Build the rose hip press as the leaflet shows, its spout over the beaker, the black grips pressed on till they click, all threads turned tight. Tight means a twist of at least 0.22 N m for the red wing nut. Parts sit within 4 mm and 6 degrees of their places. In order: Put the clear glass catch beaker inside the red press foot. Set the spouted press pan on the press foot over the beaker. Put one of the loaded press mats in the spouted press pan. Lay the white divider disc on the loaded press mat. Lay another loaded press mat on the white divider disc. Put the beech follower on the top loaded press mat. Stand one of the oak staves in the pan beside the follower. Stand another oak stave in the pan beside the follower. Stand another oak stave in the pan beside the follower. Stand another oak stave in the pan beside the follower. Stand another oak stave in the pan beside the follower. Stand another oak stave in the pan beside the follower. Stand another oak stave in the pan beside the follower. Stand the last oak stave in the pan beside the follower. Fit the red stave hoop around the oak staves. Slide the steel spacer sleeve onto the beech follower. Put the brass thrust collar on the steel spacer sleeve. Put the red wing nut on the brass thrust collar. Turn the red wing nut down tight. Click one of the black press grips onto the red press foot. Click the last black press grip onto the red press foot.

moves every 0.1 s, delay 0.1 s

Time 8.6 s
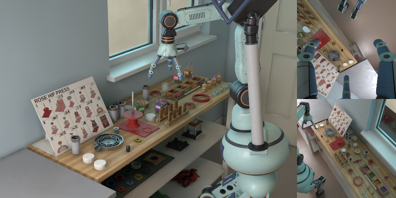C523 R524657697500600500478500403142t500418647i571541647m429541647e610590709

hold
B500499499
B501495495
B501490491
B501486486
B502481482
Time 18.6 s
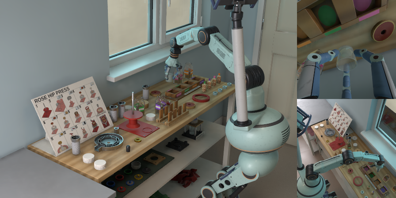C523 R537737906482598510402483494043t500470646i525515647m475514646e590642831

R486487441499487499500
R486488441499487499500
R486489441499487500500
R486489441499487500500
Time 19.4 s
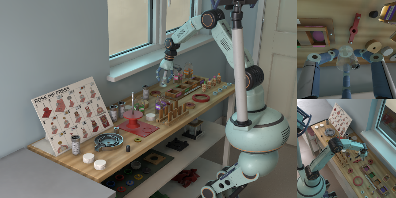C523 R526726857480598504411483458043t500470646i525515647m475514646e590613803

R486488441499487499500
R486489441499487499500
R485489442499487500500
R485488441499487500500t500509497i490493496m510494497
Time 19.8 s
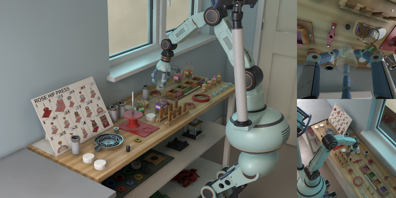C523 R520721831480598499421484441043t500470646i525515647m475514646e591607791

R486488441499487500500
R486488442499487500500
R486488442499487500500
R486488442500487500500
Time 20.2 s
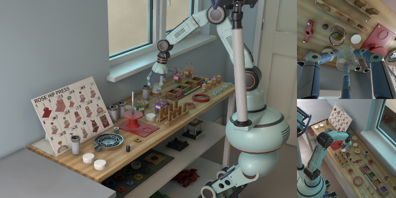C523 R514715804481598495434484426043t500470646i525514647m475514646e592603781

R486489442499487500500
R485489440499486500500
R485492441499487500500
R486504444499487500500
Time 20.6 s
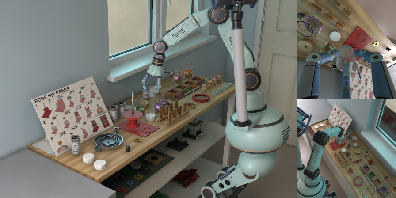C523 R508710775483598491453484413043t500470646i525514647m475514646e592602774

R487518448499488500500
R490536462499489501500
R494551477499491501500
R497558490499493500500
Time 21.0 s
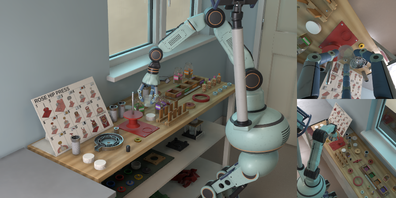C523 R503714754485598488468484407043t500470646i525514647m475514646e583606767

R499557498500494500500
R500545501
R500531501
R500517501
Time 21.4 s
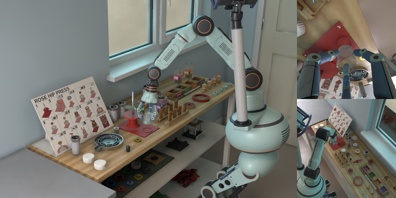C523 R502740750486598487478484404043t500470646i525514647m475514646e571616766

hold
hold
hold
R502503500501499499500
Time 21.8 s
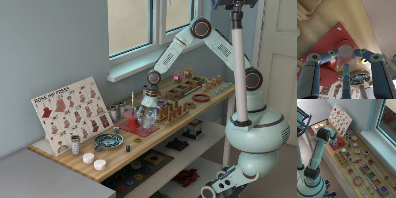C523 R502745750486598487477484404043t500470646i525514647m475514646e568618766

R502507500503499498500
R501508499
R501507499
R501506500
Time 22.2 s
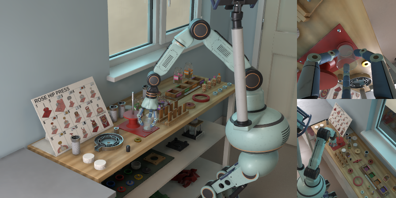C523 R502748750488599489478486403043t500470646i525514647m475514646e567620765

R500506501
R500504501
R500503500
hold
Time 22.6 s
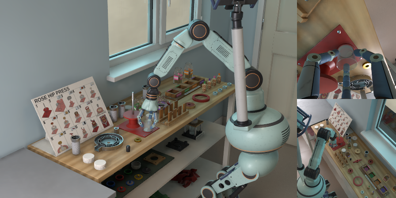C523 R503750750487599489478486403043t500470646i525514647m475514646e566621766

hold
Rt500507498i492494497m507495498
Rt500502499i497498499m502498499
Rt500499500i501501500m499501500
Rt500497500i503502500m497502500
Rt500495500i504503500m496503500
Rt500490500i509505500m491505500
Rt500493500i507504500m493504500
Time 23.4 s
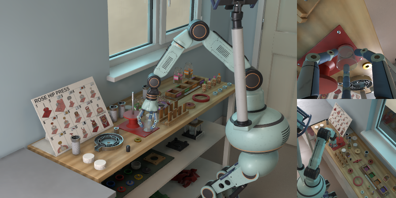C523 R503750750488599489478486403047t500467646i527516647m473516646e566621765

hold
hold
hold
R500498500
R500487500500501500500
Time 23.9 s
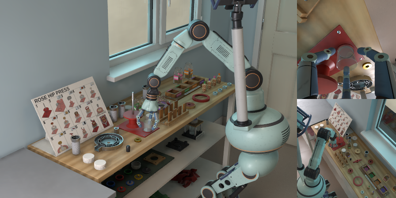C523 R503750750488599489478486403064t500460646i535520647m465520647e566621765

R500475500
R499463501500503500500
R498456502500505499500
R497457502499505499500
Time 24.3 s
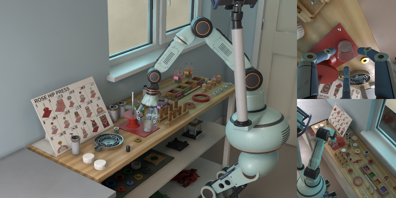C523 R502740750487599489476486404064t500460646i535520647m465520647e571616766

R497465501499503499500
R498480500500502499500
R499494500
hold
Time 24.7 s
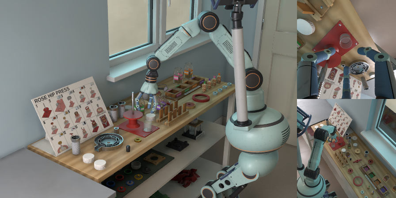C523 R501725751488599489470486406064t500460646i535520647m465520647e577610766

hold
hold
B500503500
B501507500
B502512500
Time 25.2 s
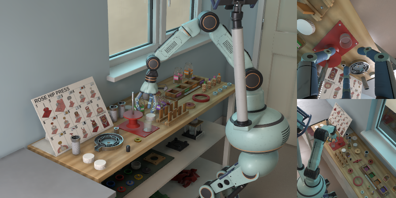C523 R501725751488599489470486406064t500460646i535520647m465520647e577610766

B502517500
B502521501
R500500499 B503525501
B504528500
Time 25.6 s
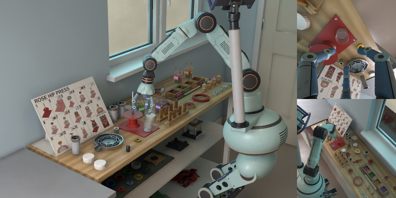C523 R497725746488599489470486406064t500460646i535520647m465520647e572610761

B504531500
B504533501
B504535501
B504536500
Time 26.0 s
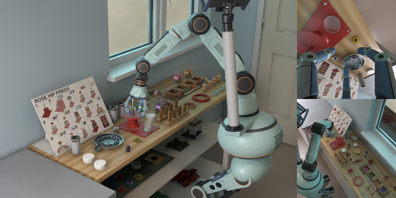C523 R487725735488599489470486405064t500460646i535520647m465520647e563610751

B504536500
B504536501
B504535501
B504533501
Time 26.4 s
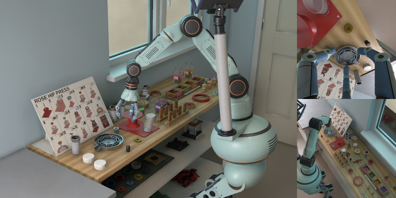C523 R476725723488599489471486405064t500460646i535520647m465520647e552610739

B504531500
B504528500
B503525500
B502521501
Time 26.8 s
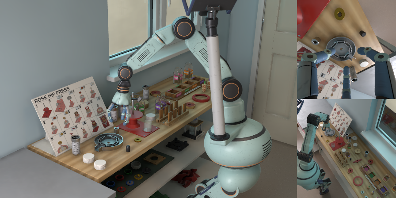C523 R466725713488599490471486405064t500460646i535520647m465520647e542610729

B502516501
B502511500
B501506500
hold
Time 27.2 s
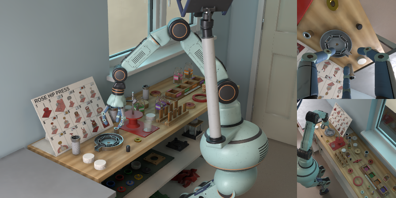C523 R461725707488599490471486405064t500460646i535520647m465520647e537610723

hold
hold
hold
hold
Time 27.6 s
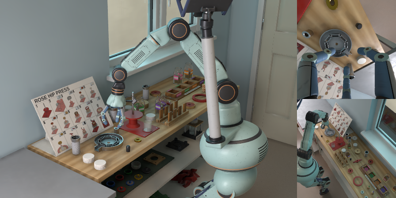C523 R461725707488599489471486405064t500460646i535520647m465520647e537610723

hold
R492506504499513498500
R483513508498527495500
R478516510499532493500
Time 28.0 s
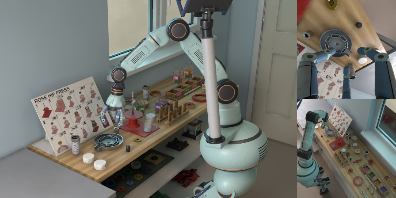C523 R459726708488599490463486408064t500460646i535520647m465520647e535611723

R477516510499534493500
R478516509500534493500
R479516509501533493500
R479517510502533493500
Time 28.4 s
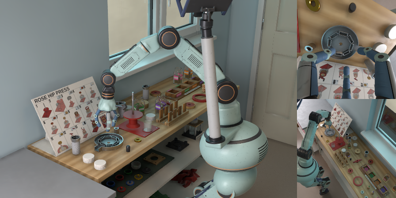C523 R450733712495600493422492438064t500460646i535520647m465520647e525622723

R479518510502533492500
R479519509503533492500
R480520509504533492500
R483521507504528492500
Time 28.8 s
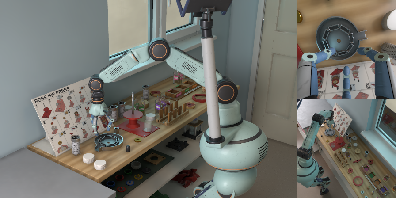C523 R441741716505600496401504484064t500460646i535520647m465520647e514637723

R488520505503522494500
R494513503502513497500
hold
hold
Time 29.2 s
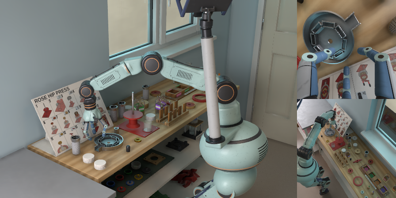C523 R435749718514599497403514518064t500460646i535520647m465520647e507652723

hold
R498508499
R497516498
R498517498
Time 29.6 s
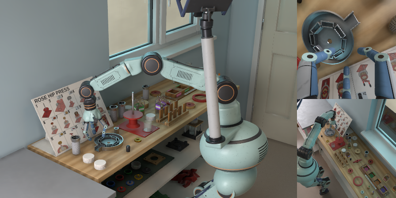C523 R435749718513599497403514518064t500460646i535520647m465520647e506653722

R500513499
R500507500
hold
hold
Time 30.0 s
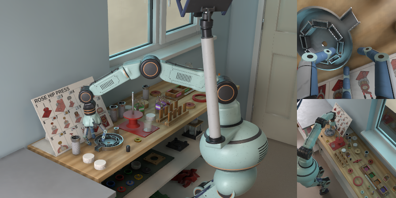C523 R435755718513599497402514518064t500460646i535520646m465520646e505657722

Rt500505500i496498500m504498500
hold
Rt500505500m504498500
Rt500505500i496498500m504498500
Rt500499500i496498500m504498500
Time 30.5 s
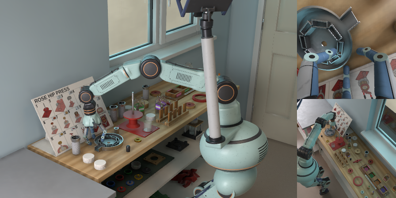C523 R435756718513599497402513518057t500464647i532518646m468518646e505656722

Rt500499500i496498500m504498500
Ri496498500m504498500
Ri496498500m504498500
Ri496498500m504498500
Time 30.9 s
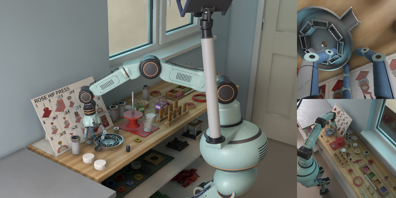C523 R435756718513599497402513518052t500464647i529516646m472516646e505657722

Ri496498500m504498500
Ri496498500m504498500
Ri496498500m504498500
Ri496498500m504498500
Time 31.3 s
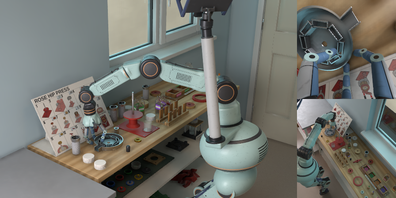C523 R435756718513599497402514518045t500464647i525514646m477513646e505657722

Ri496498500m504498500
Ri496498500m504498500
Ri496498500m504498500
Ri496498500m504498500
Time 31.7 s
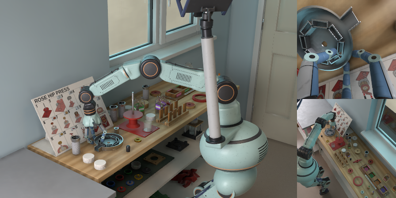C523 R435756718513599497403514518038t500464647i520511646m481511646e505657722

Ri496498500m504498500
Ri496498500m499500500
Rt500504499i496498498m504497498
Rt500513496i487492492m514491492
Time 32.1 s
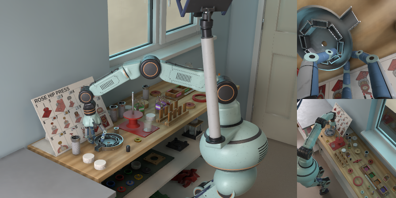C523 R435756718513599498402514518034t500464647i517510647m484510647e505657722

Rt500523492i477486484m525485483
Rt500528489i474483480m528483479
Ri479483483m520484484
R500493500t500530488i485483487m517482485
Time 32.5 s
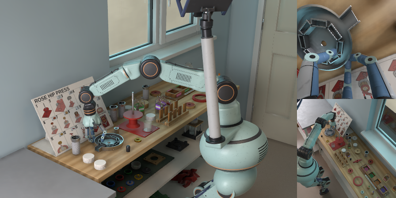C523 R435756718513599497402514518021t500466646i506509642m494509642e505657722

R500481500i486482488m517481485
R500466500500497500500t500528488i487481487m516481485
R501453500500493499500
R501443500501490499500i488480487
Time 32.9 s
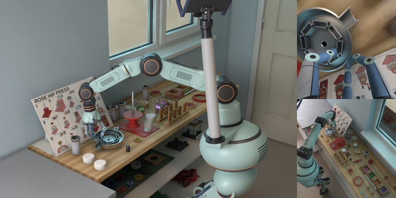C523 R435748718513599498402513516020t500466646i505509642m494508642e507652722

R501439500501487499500m514481486
R504439502501485498500
R509441505501482498500t500529487i489480488
R518445511501478498500i490480488m513481487
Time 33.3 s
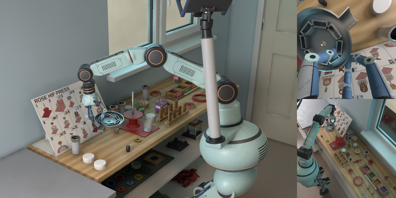C523 R435726718513599501401513500020t500465646i505508642m494508642e512640721

R528451517501474497500
R536460523501470497500t500530487i491480489m512481488
R543471528502466497500
R547479531502464497500i492479489m511481488
